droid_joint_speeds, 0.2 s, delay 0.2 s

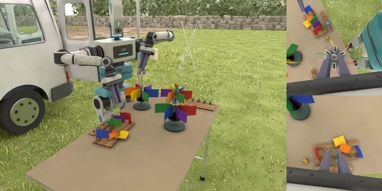R joints 109 71 -109 111 -94 73 36, 487 -349 998, 29 2 -96, 8 -100 0, 20. L joints 113 41 -89 123 -62 69 -10, 326 26 1115, -3 -42 -91, -100 5 1, 23. Torso joints 402. Base. Camera 1439 -1085 1527, -65 66 -38, 71 70 -1

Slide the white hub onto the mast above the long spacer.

[0.00, 0.00, 0.00, 0.00, 0.00, 0.00, 0.00, 0.84, -0.02, 0.00, -0.02, 0.02, -0.04, -0.02, 0.00, 1.00, 0.000, 0.000, 0.000, 0.00]
